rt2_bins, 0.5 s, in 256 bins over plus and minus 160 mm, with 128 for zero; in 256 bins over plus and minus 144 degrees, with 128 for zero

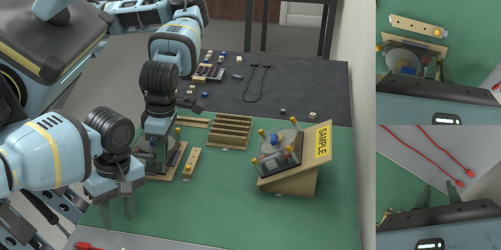R 390 -317 72, 0 0 -100, -65 -76 0, 39. L 411 -67 63, 0 0 -100, 1 -100 0, 11. Base. Camera 715 -1060 765, -20 83 -51, 97 23 0

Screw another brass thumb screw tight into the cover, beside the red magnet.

0 128 128 128 128 128 128 166 127 127 128 128 128 71 255 128 128 128
